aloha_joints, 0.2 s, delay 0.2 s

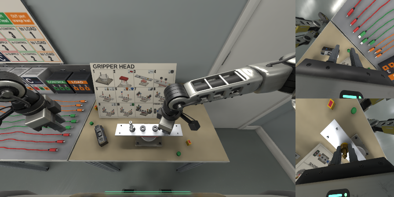R joints 88 31 -108 124 -103 75 -149, 311 -81 941, 0 0 -100, -90 44 0, 21. L joints 89 90 -100 130 -97 82 163, 301 350 990, 0 0 -100, 84 54 0, 34. Torso joints 490. Base. Head 0 49. Camera 118 0 1360, 66 0 -75, 0 -100 0
[1.559, 1.570, -1.737, 2.267, -1.687, 1.429, 2.849, 0.31, 1.533, 0.541, -1.888, 2.164, -1.794, 1.312, -2.604, 0.19, 0.490, 0.000, 0.000, 0.000, 0.000, 0.851]

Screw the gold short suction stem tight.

[1.559, 1.570, -1.737, 2.267, -1.687, 1.429, 2.849, 0.31, 1.485, 0.551, -1.838, 2.163, -1.812, 1.357, -2.025, 0.00, 0.490, 0.000, 0.000, 0.000, 0.000, 0.850]
